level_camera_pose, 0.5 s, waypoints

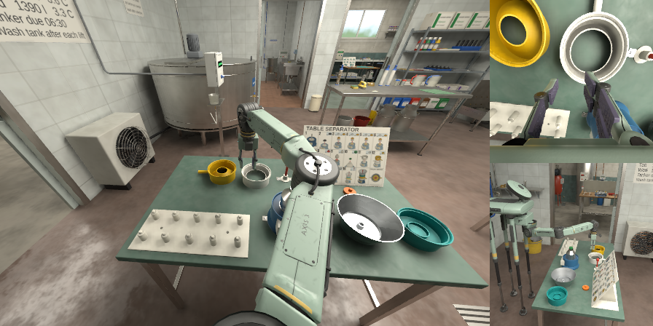R 13 452 621, 0 100 -1, 100 0 8, 46. Base. Camera 587, 0 58 81, 100 0 0
R503613405500600499600500508046 B500500500

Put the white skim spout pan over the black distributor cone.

R498620412500600500596500529046
